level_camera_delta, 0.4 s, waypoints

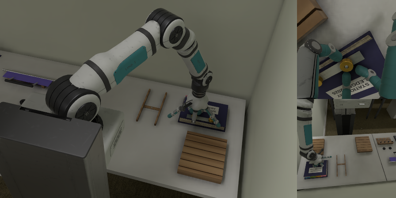R 240 1096 1023, 0 100 0, 23 0 97, 36, tips 0 -26 133, 113 -37 129, 15 21 133, -15 21 132, -113 -37 129. Base. Camera 1135, 2 69 72, 100 -2 0

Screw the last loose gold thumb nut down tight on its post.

R500500500500500500489t500506500i500500500m497496500r503496500l500500500 B500500500
